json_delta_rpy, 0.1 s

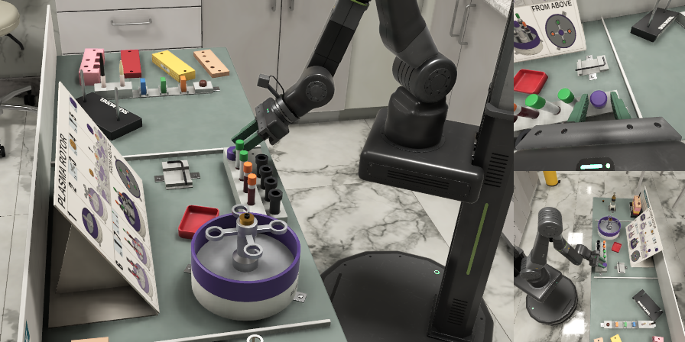R 421 325 71, 69 30 -66, 41 -91 0, 41. Base. Camera -34 1623 932, 25 -79 -56, -95 -32 4

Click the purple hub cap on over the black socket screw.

{"arm": {"position": {"x": 2.6, "y": 1.9, "z": -3.7}}}
